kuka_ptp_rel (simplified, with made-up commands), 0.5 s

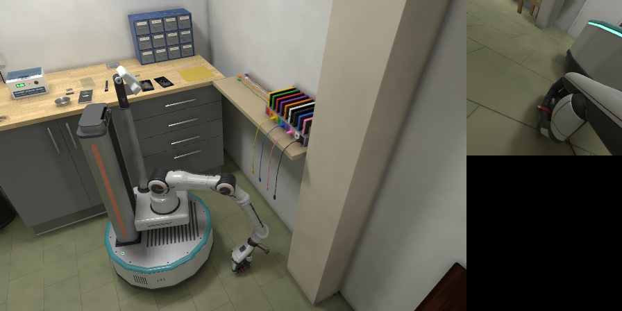R joints 16 83 74 -48 71 157, 462 -241 1, -2 -15 -99, -97 -22 6, 0, tips 24 53 154, 28 77 156, 9 62 100, -14 57 90, -30 56 80. Torso joints 13. Base. Camera 238 -1279 1728, 13 78 -61, 98 -18 -1

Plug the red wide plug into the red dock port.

PTP_REL {A1 -0.01, A2 -2.23, A3 2.13, A4 0.00, A5 0.11, A6 -0.08}
SET_index({index_x 0.1, index_y -1.0, index_z 0.7})
SET_middle({middle_x 0.0, middle_y 0.1, middle_z -6.4})
SET_ring({ring_x 0.2, ring_y 1.0, ring_z -6.6})
SET_little({little_x -0.5, little_y 1.0, little_z -4.2})
